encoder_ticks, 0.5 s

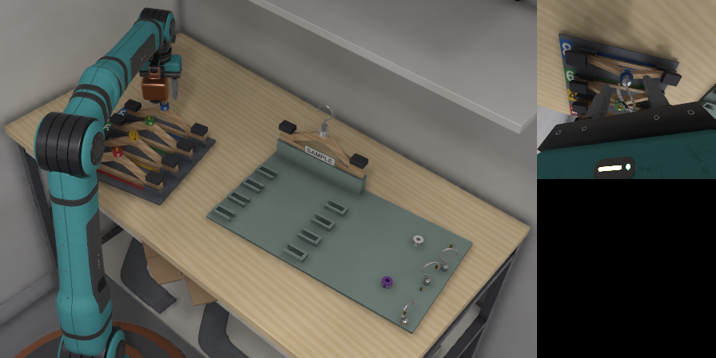R joints -16 6 94 0 79 170, 692 183 147, 0 0 -100, 44 -90 0, 56. Camera -613 -797 1376, 65 32 -69, 46 -89 3
1863,2115,3122,2046,2952,3984,56

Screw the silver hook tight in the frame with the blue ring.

1864,2116,3120,2046,2955,3671,56
